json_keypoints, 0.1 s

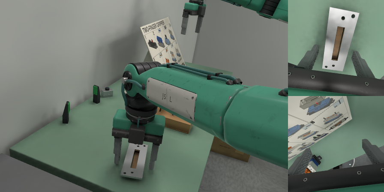R 658 -125 1029, 0 0 -100, 0 -100 0, 110. L 343 544 824, 0 0 -100, -81 -58 0, 72. Camera 27 927 1217, 58 -71 -41, -74 -67 12
{"right": {"points": [658.8, -125.1, 1149.1, 658.2, -60.1, 1029.1, 658.3, -190.1, 1029.1]}, "left": {"points": [342.9, 544.0, 943.8, 305.2, 517.0, 823.9, 380.3, 570.7, 823.8]}}

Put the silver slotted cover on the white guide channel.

{"right": {"points": [658.7, -125.2, 1149.1, 658.1, -60.2, 1029.1, 658.2, -190.2, 1029.1]}, "left": {"points": [343.6, 544.0, 944.5, 322.1, 528.5, 824.6, 364.7, 558.9, 824.5]}}
